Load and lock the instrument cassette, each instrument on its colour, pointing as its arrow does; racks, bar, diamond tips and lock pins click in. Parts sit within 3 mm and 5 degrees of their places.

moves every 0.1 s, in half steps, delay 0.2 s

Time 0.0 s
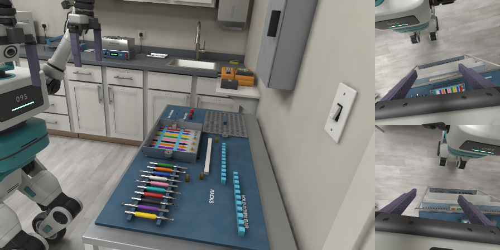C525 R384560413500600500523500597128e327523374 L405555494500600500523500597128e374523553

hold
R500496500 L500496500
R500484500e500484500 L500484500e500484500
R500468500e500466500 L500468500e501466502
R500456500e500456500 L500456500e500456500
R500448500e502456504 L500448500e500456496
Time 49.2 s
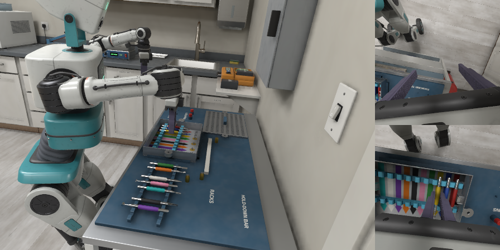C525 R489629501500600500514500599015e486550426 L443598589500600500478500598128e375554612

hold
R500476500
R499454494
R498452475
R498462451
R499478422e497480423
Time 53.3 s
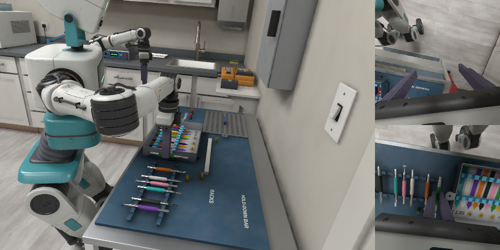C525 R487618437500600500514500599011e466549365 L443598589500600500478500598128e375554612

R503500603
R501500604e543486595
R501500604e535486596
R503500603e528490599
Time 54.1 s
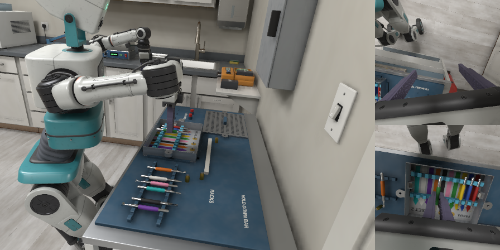C525 R488616480500600499514501599011e484543406 L443598589500600500478500598128e375554612

R501520532
R502514510
hold
R499500498
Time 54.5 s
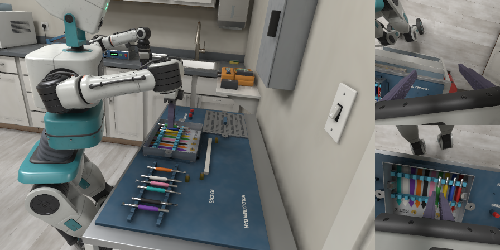C525 R488619494500600499514501599011e485544420 L443598589500600500478500598128e375554612

hold
R500502500
R500512500
R500524500
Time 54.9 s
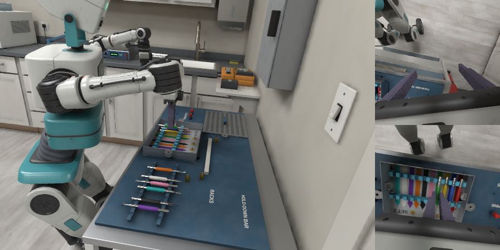C525 R488619494500600500514500599011e486545420 L443598589500600500478500598128e375554612

R500532500
R500534500
R500528500
R500520500500500500510
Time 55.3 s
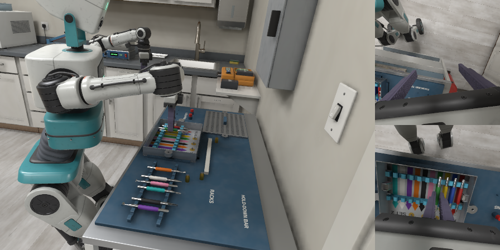C525 R488624494500600500514500599011e486547420 L443598589500600500478500598128e375554612

R500512500500500500504
hold
hold
hold
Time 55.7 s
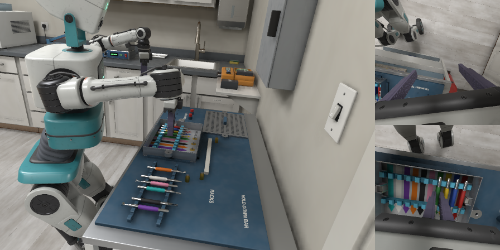C525 R488629494500600500514500599011e486550420 L443598589500600500478500598128e375554612

hold
hold
hold
R500478500
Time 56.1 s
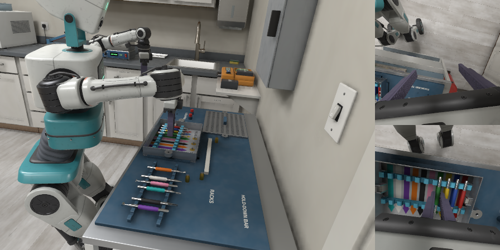C525 R488629494500600500514500599015e486550420 L443598589500600500478500598128e375554612

R500456496
R499450478
R496460456
R497478427e491480430
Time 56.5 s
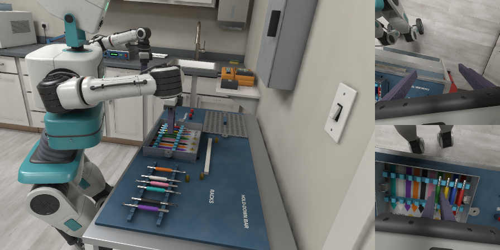C525 R488624494500600500514500599015e486547420 L443598589500600500478500598128e375554612

R495492404
R493498394
R495500393
R495502393
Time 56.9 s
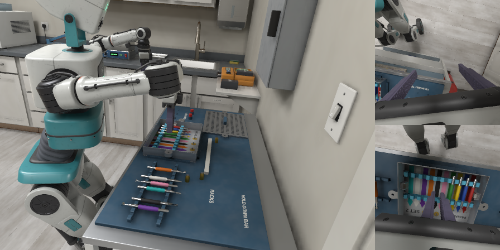C525 R488618479500600500514500599015e484543405 L443598589500600500478500598128e375554612

R495502393
R495500393e449510402
R495500393e440510406
R495500393e432516409
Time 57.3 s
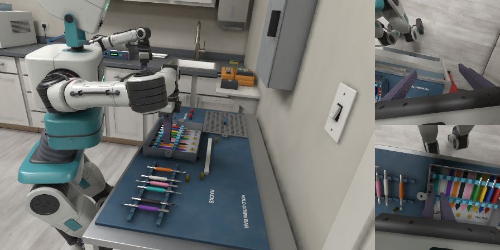C525 R487618456500600500514500599015e477546381 L443598589500600500478500598128e375554612

R495500393e427522416
R495500393e421526423
R495500393e415526430
R495500398
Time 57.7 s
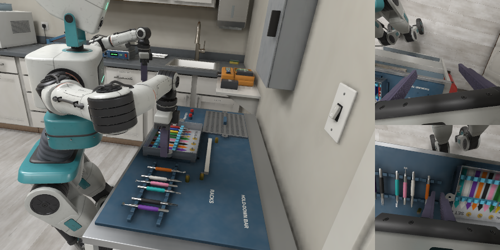C525 R486618433500600501514499599015e462550361 L443598589500600500478500598128e375554612

R495502408
R497512438
R499520468
R501514487
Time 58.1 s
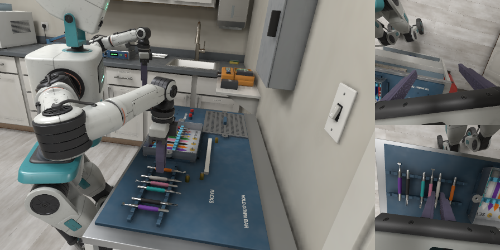C525 R485619411500600501514499599015e444556347 L443598589500600500478500598128e375554612

hold
hold
hold
R500518500
R500534500
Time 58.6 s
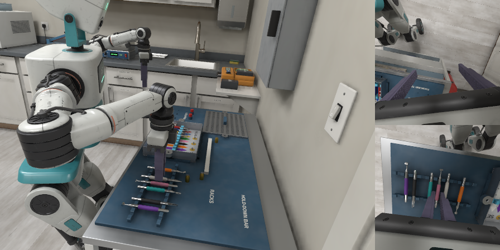C525 R485621406500600500514500599015e440558346 L443598589500600500478500598128e375554612

R500536500
R500528500
R500516500
hold
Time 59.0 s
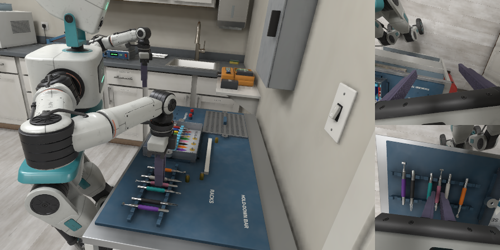C525 R485627406500600500514500599015e440559346 L443598589500600500478500598128e375554612

hold
R501500502500500500485
hold
R500500500
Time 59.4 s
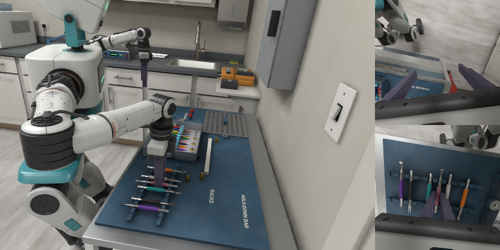C525 R485629406500600500514500599015e440559346 L443598589500600500478500598128e375554612

hold
hold
hold
hold
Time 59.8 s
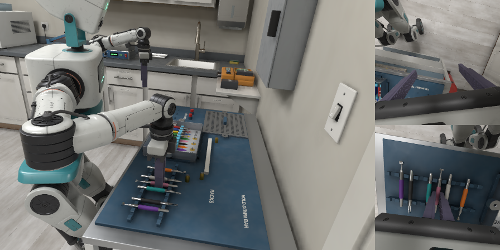C525 R485629406500600500514500599011e440559346 L443598589500600500478500598128e375554612

hold
R500478500
R501456502500504500500
R500444515500518500500
R501444532500534500500
R502464554500556500500
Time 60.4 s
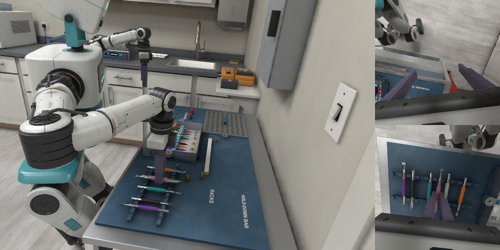C525 R485623407500600500517500599011e440559346 L443598589500600500478500598128e375554612

R504486570500576500500e558466534
R503498577501584502500
R504498579502586499500
R504500579502588499500
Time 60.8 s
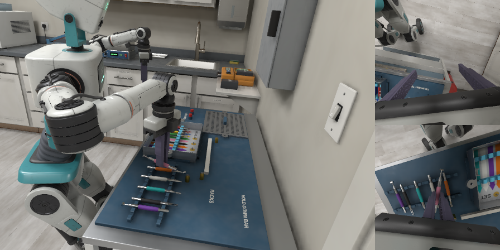C525 R485616419500600499559501581011e450553351 L443598589500600500478500598128e375553612

R504500579502588499500
R504500579502588499500e551472558
R504500579502588499500
R503500577502588499500
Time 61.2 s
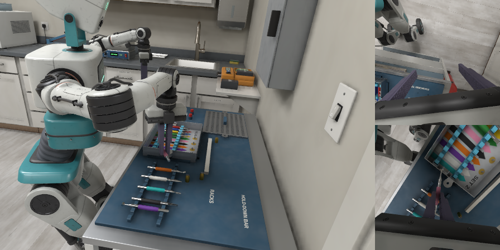C525 R486616436500600499596500528011e464548363 L443598589500600500478500598128e375553612

R503500577502588499500
R503500577502586499500
R504498579502586499500e531476572
R504500579502588499500e525472574
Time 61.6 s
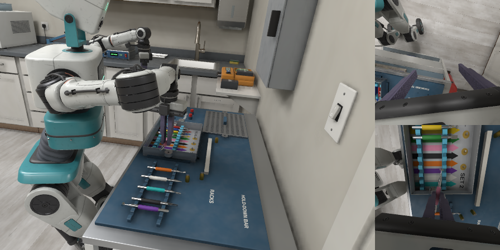C525 R486616453500600499593500463011e474542378 L443598589500600500478500598128e375554612

R503500577502588499500
R503500577502586499500
R503500577502586499500
R504500575502584499500
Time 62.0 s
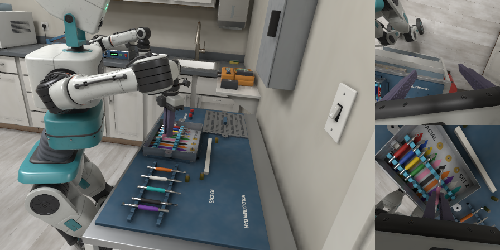C525 R487616471500600500551500414011e480537395 L443598589500600500478500598128e375554612

R503502568500578500500
R502510549500554500500
R502520525502530499500
R501516508502512499500
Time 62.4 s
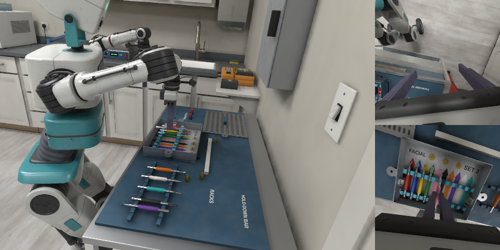C525 R487617486500600500494500400011e482535411 L443598589500600500478500598128e375554612

hold
hold
R500512500
R501524502
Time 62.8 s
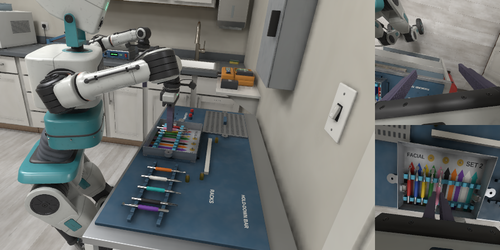C525 R488619488500600500486500401011e483536415 L443598589500600500478500598128e375554612

R499532503
R500534500
R500530500
R500520500500500500510
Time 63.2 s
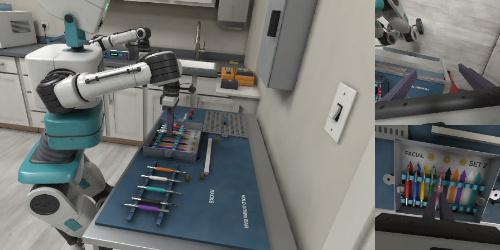C525 R488625489500600500486500401011e484538416 L443598589500600500478500598128e375554612

R500510500500500500504
R500504500
hold
hold
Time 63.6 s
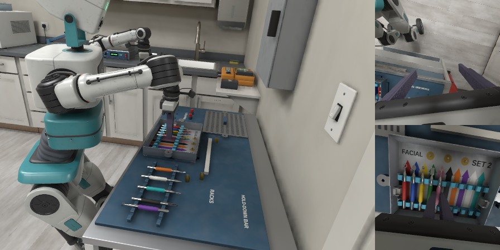C525 R488629488500600500486500401011e484540416 L443598589500600500478500598128e375554612

hold
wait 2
R500478500
R498456496e492472491
R499450477
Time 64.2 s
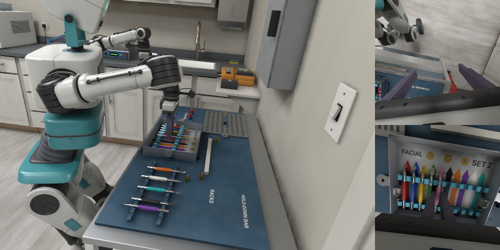C525 R488628488500600500486500401015e484540416 L443598589500600500478500598128e375554612

R496460451
R493478424
R492494401
R493500392
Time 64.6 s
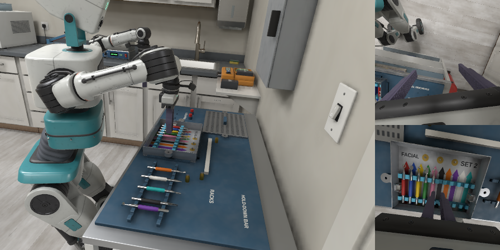C525 R487619481501600501486501401015e482535410 L443598589500600500478500598128e375554612

R492500390
R490500391e455510397
R490500391e446512401
R493500392e440518406
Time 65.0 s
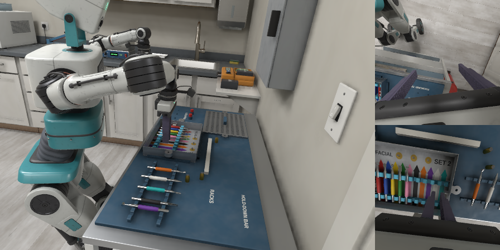C525 R485618458501600501486501401015e477536387 L443598589500600500478500598128e375554612

R493500392
R492500390
R492500390
R492500390
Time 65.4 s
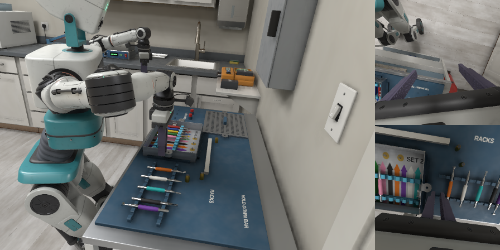C525 R484618434500600501486501401015e463541365 L443598589500600500478500598128e375554612

R494500389
R492500390
R494500389
R493500394
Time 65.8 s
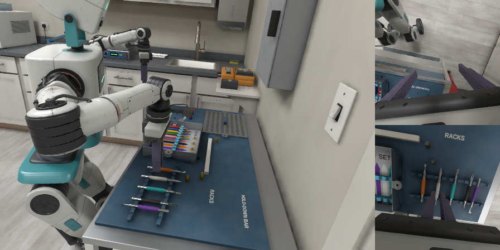C525 R482619410500600501486501401015e443553348 L443598589500600500478500598128e375554612

R493502403
R497510432
R499520463
R502514484
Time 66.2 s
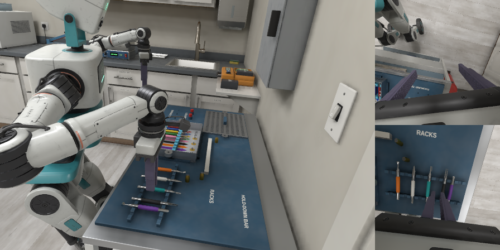C525 R480619389500600502486502401015e425565341 L443598589500600500478500598128e375554612

hold
hold
hold
R500516500e498508501
R502532499e496510500
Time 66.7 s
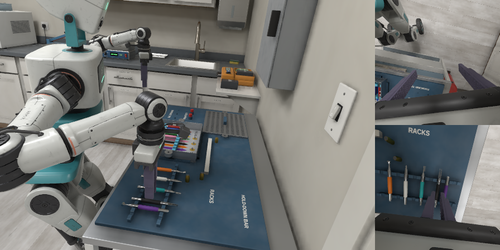C525 R480621386500600500486501401015e421568341 L443598589500600500478500598128e375554612

R503536501
R500530500
R500518500
hold
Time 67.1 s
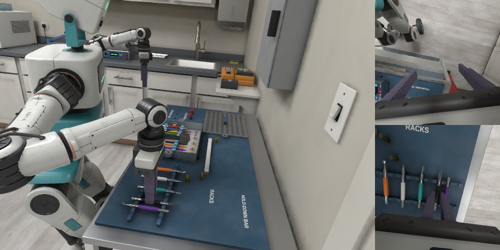C525 R480627386500600500486500401015e421569341 L443598589500600500478500598128e375554612

hold
R500498500500500500485
hold
hold
hold
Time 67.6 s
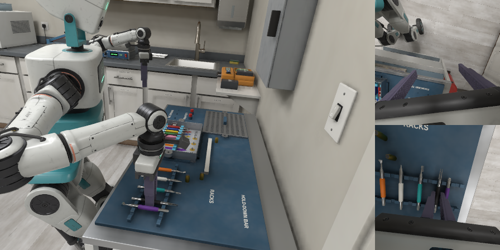C525 R480629386500600500486500401015e421569341 L443598589500600500478500598128e375554612

hold
hold
R500478500
R501456502
R502446519
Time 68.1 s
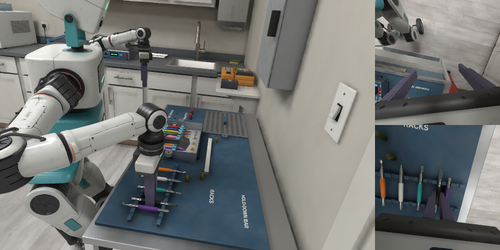C525 R480629386500600500486500401011e421569341 L443598589500600500478500598128e375554612

R501446539
R504462566
R506484589
R507498602
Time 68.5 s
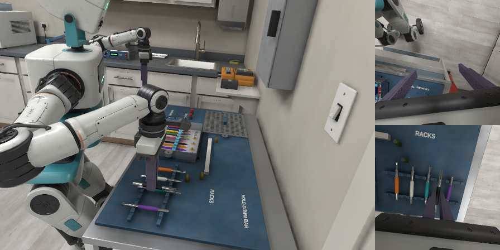C525 R481617392500600500486500401011e425565341 L443598589500600500478500598128e375554612

R507500606e585434540
R507500606
R508500603
R509502605
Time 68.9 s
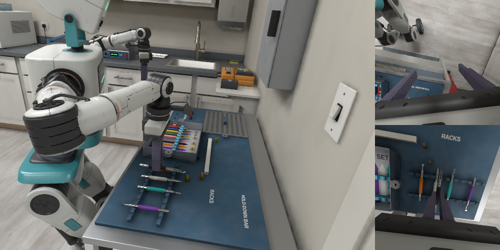C525 R482616414500600499486499401011e443552347 L443598589500600500478500598128e375554612

R509500605
R509500607e571456585
R509500607
R509500605
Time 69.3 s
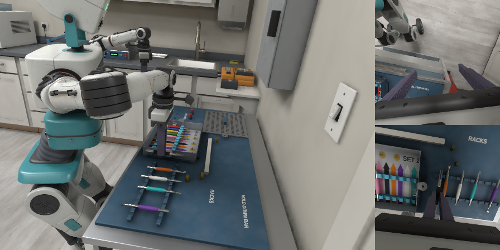C525 R483616436500600499486499401011e461541363 L443598589500600500478500598128e375554612

R509500605
R509500605
R509500605
R508500599e526490595
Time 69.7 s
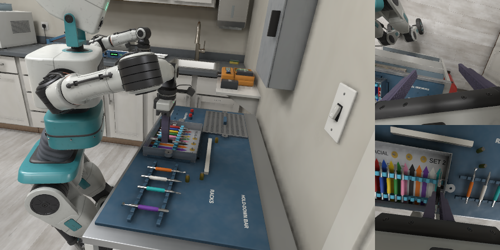C525 R485616459500600499486499401011e474534384 L443598589500600500478500598128e375554612

R508502588
R504510559
R503518532
R503514512
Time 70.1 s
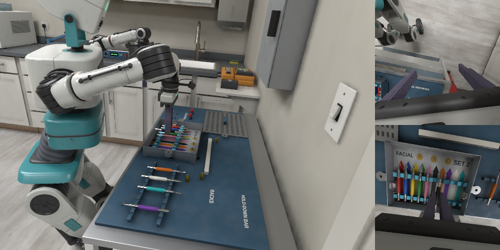C525 R486617480500600499486499401011e481533405 L443598589500600500478500598128e375554612

R501506502
hold
hold
R500512500
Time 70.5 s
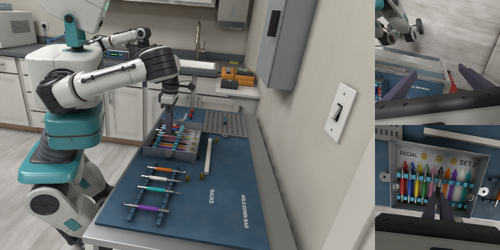C525 R486619482500600500486500401011e482534409 L443598589500600500478500598128e375554612

R500524500
R500532500
R501532497
R501528497
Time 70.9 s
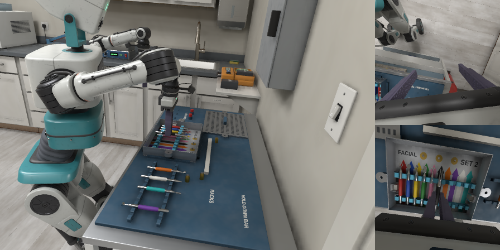C525 R487623482500600500486500401011e482535410 L443598589500600500478500598128e375554612

R500520500500500500510
R500512500500500500504
R500504500
hold
